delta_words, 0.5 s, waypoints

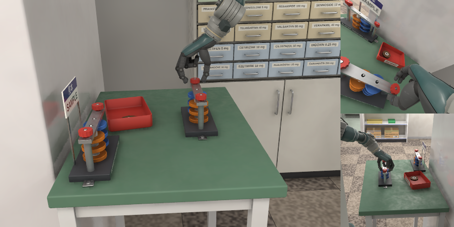R 67 289 1016, 1 100 0, -100 1 10, 40, tips 15 19 124, 23 74 125, 6 74 125, -10 40 66, -22 39 60. Camera 406, -1 37 93, 100 3 0

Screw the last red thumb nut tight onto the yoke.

R away 2 tipaway 0 close 3t500502500i500498500m500498500r500500499l501500499
